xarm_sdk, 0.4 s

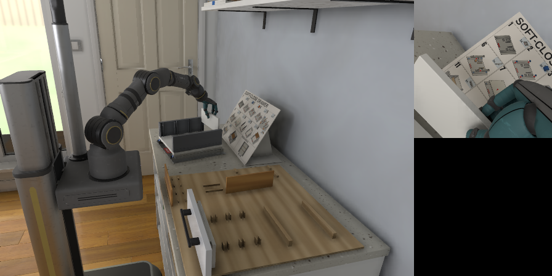R 553 399 161, 3 1 -100, 98 21 4, 5, tips 14 30 104, 17 47 106, 4 48 105. Base. Camera 167 -1020 627, 23 90 -37, 97 -25 2
arm.set_servo_cartesian([553.4, 399.1, 161.1, 178.0, -0.2, 101.9])
arm.set_gripper_position(50)
arm.move_thumb(13.5, 29.9, 104.1)
arm.move_index(17.4, 47.0, 105.7)
arm.move_middle(3.9, 47.6, 105.0)
base.move(0.0, 0.0, 0.0)

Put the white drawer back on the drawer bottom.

arm.set_servo_cartesian([553.2, 398.3, 121.7, 177.9, -0.4, 102.1])
arm.set_gripper_position(0)
arm.move_thumb(15.9, 46.6, 97.5)
arm.move_index(16.6, 35.2, 100.8)
arm.move_middle(4.1, 42.7, 103.1)
base.move(0.1, -0.1, 0.0)
